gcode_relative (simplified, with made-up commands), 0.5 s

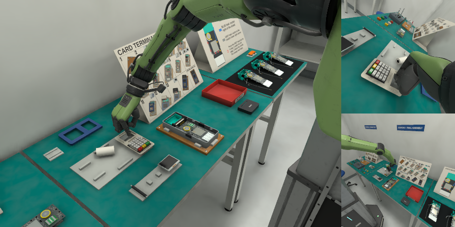R 97 -615 857, 0 -1 -100, 99 17 0, 0, tips 21 44 81, 17 46 124, 6 44 74, -10 40 66. Base. Camera 455 33 1443, -53 -63 -57, -76 65 0

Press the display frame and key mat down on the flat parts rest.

G91 G1 X0.1 Y0.5 Z-7.9
